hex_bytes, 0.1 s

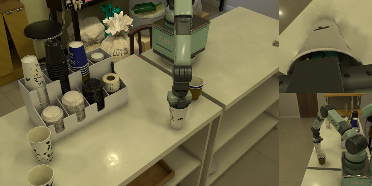R 172 958 1022, 0 100 0, -98 0 -22, 6. Camera 1032, 0 63 77, 100 0 0

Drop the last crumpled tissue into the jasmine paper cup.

8008007F8800800800BB8
